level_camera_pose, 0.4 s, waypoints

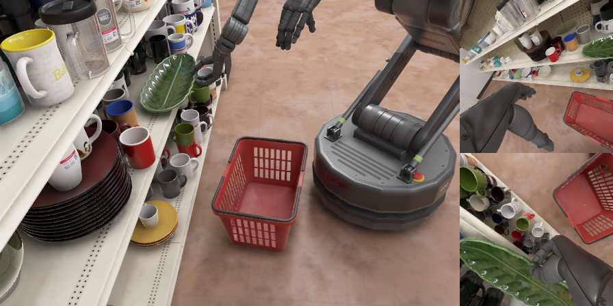R -183 657 1237, -96 28 5, 28 96 -2, 8, tips 13 40 123, 16 62 124, 4 63 124, -12 62 121, -27 60 109. L 138 416 947, 0 100 0, 78 0 63, 96, tips 15 12 123, 21 -106 124, 4 -106 125, -13 -107 122, -28 -104 102. Camera 1231, -5 64 76, 100 8 0
R454664559404528505528596498008t500500500i500500500m500500500r500500500l500500500 L535604487500600500578500563096t500500500i500500500m500500500r500500500l500500500

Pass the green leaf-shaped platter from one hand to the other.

R454664559404528505528596498025t502486500i504504501m500504501r500505500l500508500
